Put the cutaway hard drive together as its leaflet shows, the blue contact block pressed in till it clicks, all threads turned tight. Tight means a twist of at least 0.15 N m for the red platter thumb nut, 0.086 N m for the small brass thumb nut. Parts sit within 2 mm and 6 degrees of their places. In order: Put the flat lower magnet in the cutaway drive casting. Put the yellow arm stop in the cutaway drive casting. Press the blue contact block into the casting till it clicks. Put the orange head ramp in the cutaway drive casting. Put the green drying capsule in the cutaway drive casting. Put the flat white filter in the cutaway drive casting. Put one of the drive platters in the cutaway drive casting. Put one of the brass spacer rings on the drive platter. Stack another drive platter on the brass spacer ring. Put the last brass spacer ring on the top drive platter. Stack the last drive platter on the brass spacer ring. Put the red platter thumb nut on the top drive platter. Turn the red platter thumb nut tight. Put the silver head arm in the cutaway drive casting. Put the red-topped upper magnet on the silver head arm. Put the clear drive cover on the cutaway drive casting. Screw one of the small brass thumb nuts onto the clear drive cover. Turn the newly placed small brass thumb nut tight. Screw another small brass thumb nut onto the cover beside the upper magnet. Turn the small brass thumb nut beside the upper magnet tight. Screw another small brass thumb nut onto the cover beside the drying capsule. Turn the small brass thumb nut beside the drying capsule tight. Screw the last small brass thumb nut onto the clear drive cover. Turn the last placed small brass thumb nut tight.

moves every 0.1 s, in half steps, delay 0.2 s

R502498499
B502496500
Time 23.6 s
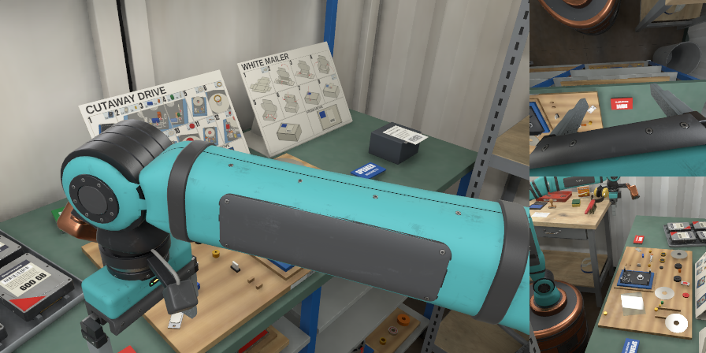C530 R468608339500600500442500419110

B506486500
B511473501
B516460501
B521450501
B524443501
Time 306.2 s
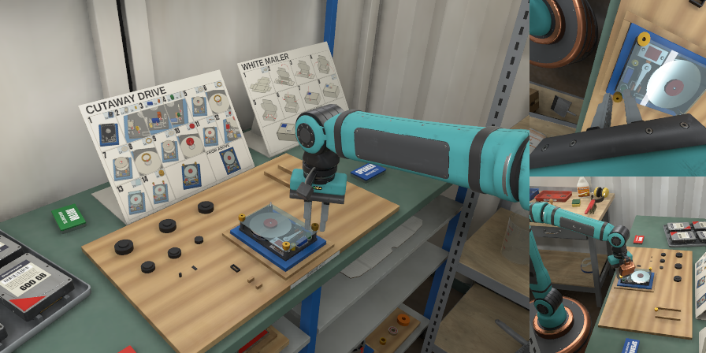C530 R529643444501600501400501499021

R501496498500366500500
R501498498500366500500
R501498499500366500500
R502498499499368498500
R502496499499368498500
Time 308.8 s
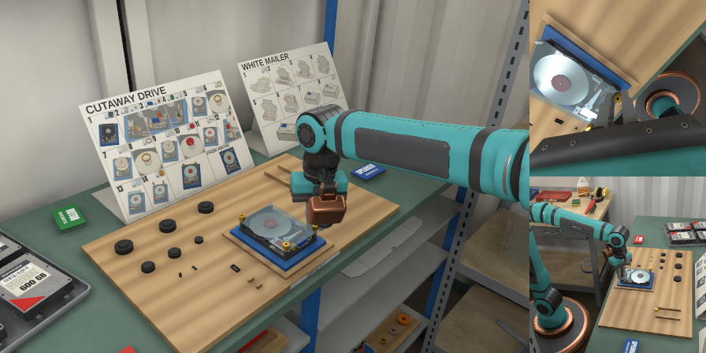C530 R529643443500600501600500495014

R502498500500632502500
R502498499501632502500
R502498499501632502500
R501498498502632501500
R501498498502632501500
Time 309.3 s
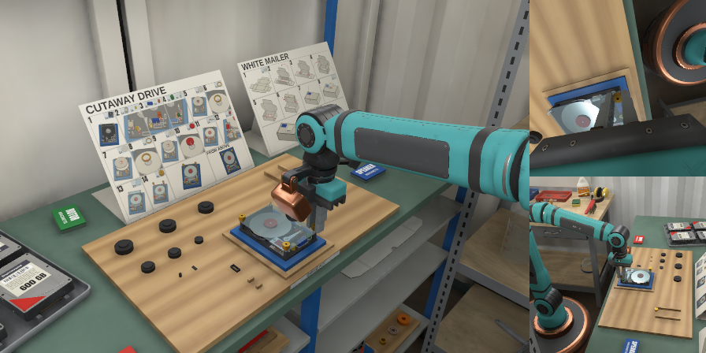C530 R529643444501600500549500413014

R503498499502632501500
R502496498502632502500
R502496500502632502500
R502496499503632501500
R502496499502632499500
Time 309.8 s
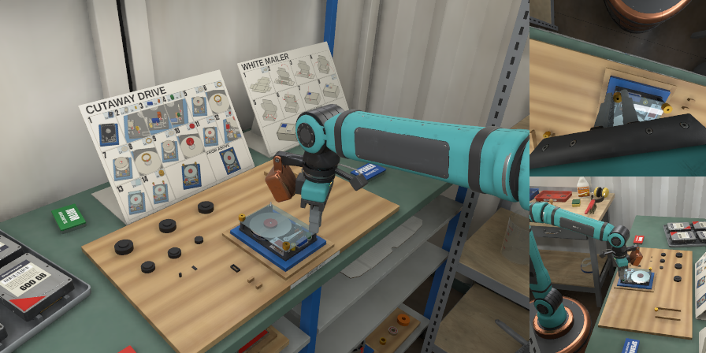C530 R529643444500600500450500413014

R501496499500632500500
R501496498500630500500
R501496498502630501500
R502496498502632500500
R502496498502632500500
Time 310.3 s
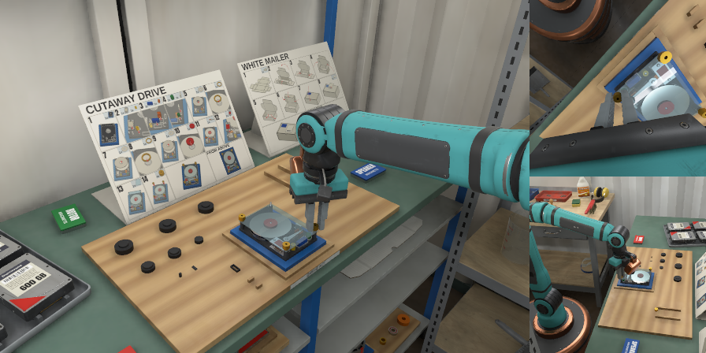C530 R529643444500600500400500497014

R502496500500632500500
R502496499500632500500
R502496499500632500500
R501496499501632501500
R501496498502632501500
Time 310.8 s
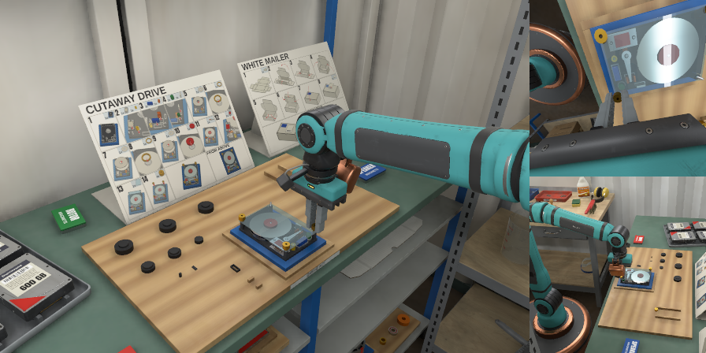C530 R529643444500600501447500585014

R501496498502632501500
R502496498500632502500
R502496500500614502500
R502496499501586502500
R502496499500552500500
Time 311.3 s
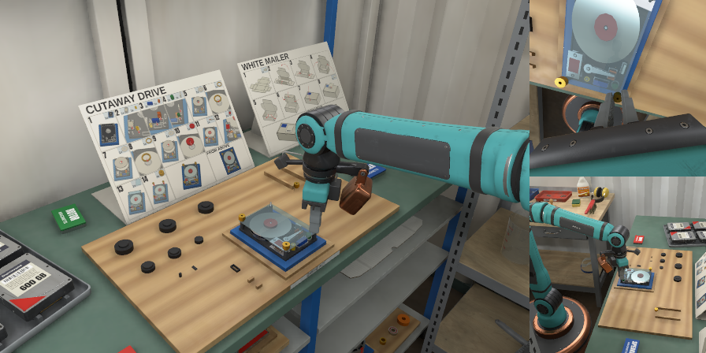C530 R529643444500600501543499590014

hold
hold
hold
R502496499500500500510
R502496499500500500507
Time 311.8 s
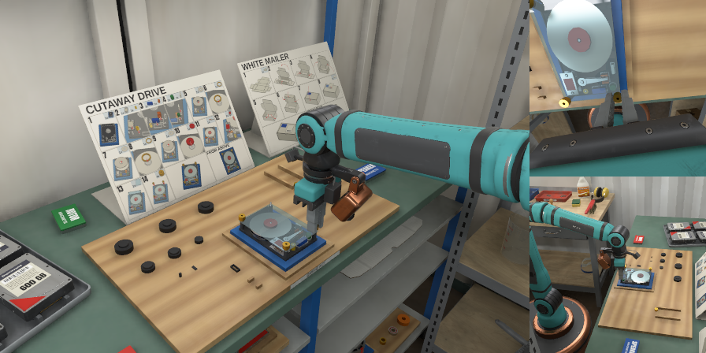C530 R529643444500600501563499578014

hold
hold
R502498499500498500500
R502500499500484500500
R502500499500464500500
R500500497500428500500
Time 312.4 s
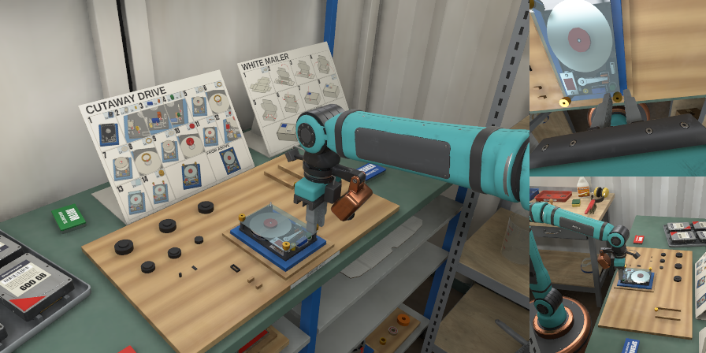C530 R529643444500600501562499578021

R501498497500396500500
R501498497500374500500
R502498499500368500500
R500498500500366498500
R500498498500368498500
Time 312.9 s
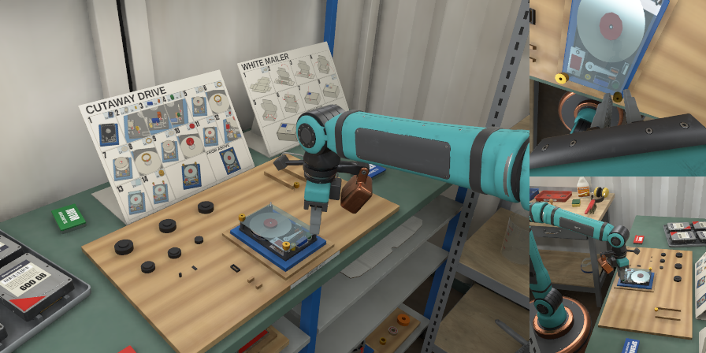C530 R529643443500600501499499600021

R501498498501366498500
R501498498500368500500
R501496499500366500500
R502498499500366500500
R502498499500366500500
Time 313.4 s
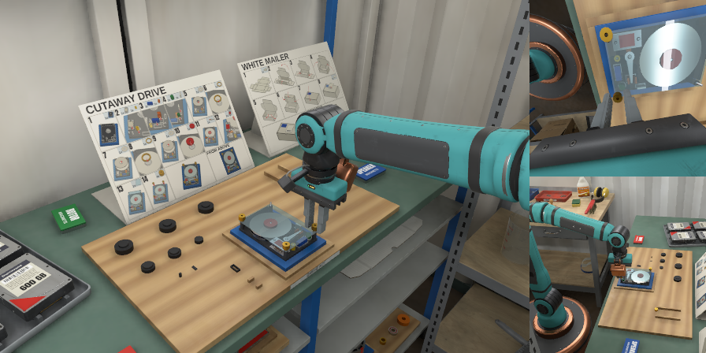C530 R529643444501600501413500549021

R502498498500368500500
R502498498500368500500
R500498498500366500500
R501498498500366500500
R501498498500366500500
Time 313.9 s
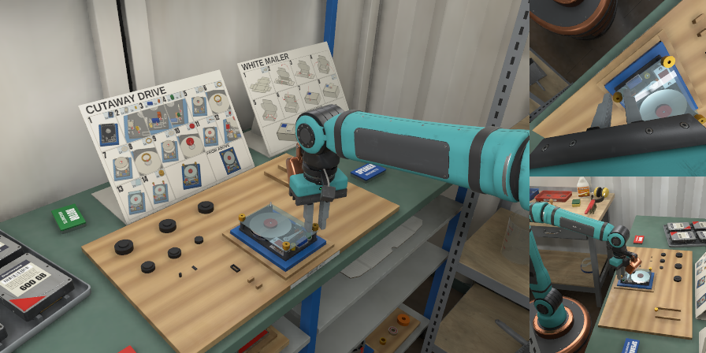C530 R529643444501600501414501450021

R501496499500368500500
R502496499499368498500
R502498499499368498500
R502498498500366498500
R502498498498366500500
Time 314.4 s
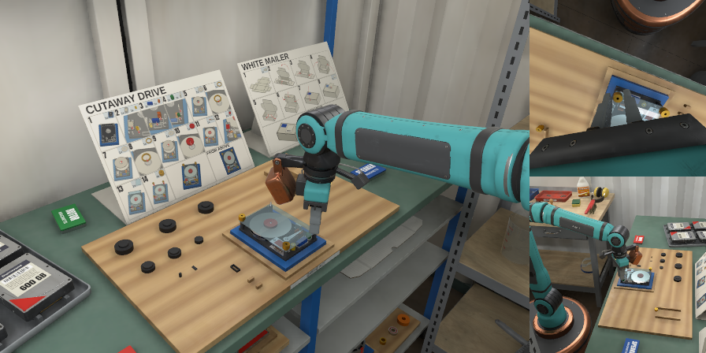C530 R529643444500600501500501400021

R501498498498366499500
R500498500498366499500
R500498500500368500500
R502498499500374500500
R501498497500388500500
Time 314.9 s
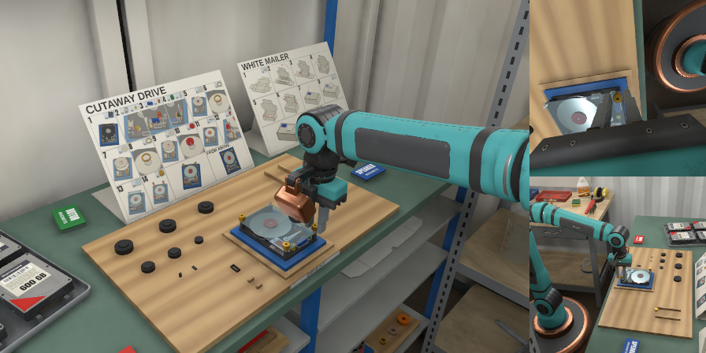C530 R529643444500600501587500450021

R501498498500426498500
R500498498500464498500
hold
R502498498500500500494
hold
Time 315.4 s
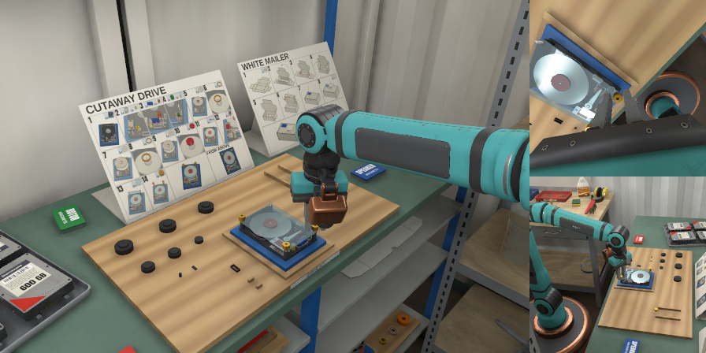C530 R529643444500600501599499511021

R502498498500500500495
hold
R502498498500508500495
R502498498500546500500
R502498498500590500500
